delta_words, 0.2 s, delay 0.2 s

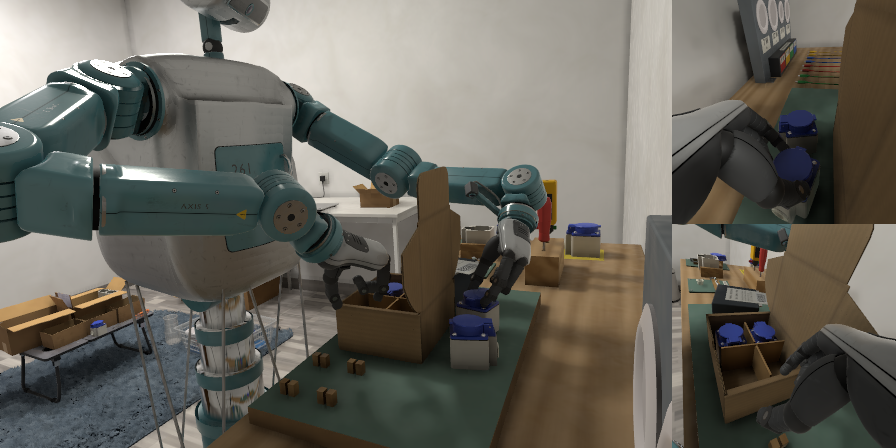R 16 230 644, -7 89 45, 97 -4 23, 30, tips 15 15 124, 15 78 125, 6 43 74. L 217 262 709, -58 82 -4, -7 0 100, 25, tips 15 -18 124, 15 -73 125, 6 -43 71. Base. Camera 1139, -1 18 98, 100 8 0

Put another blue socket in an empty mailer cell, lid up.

R right 6 down 5 near 88 tipaway 2 ccw 3 open 1t500500500i500501500m500500500 L right 40 up 56 away 51 ccw 1 close 15t501480496i502520495m500500495
